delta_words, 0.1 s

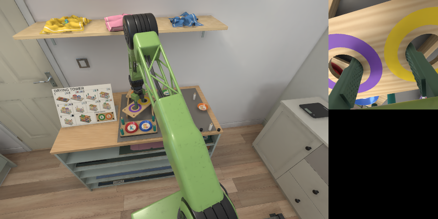R -196 820 897, 0 100 0, 59 0 81, 62. Base. Camera 921, 0 69 72, 100 0 0

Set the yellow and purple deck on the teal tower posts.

R up 8 near 9 ccw 9 close 11 B500500500
